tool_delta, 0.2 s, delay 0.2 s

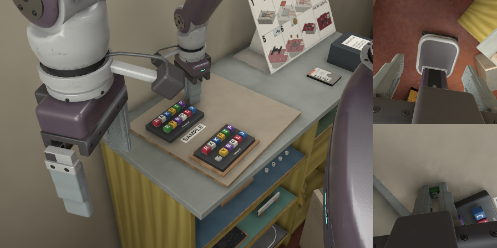R 3 663 885, 0 100 0, 50 0 -86, 15. L -106 357 337, 0 100 0, 30 0 96, 94. Camera 686, -1 65 76, 100 2 0

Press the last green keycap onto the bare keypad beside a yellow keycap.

R500500496500500500514 L500500500500500500500
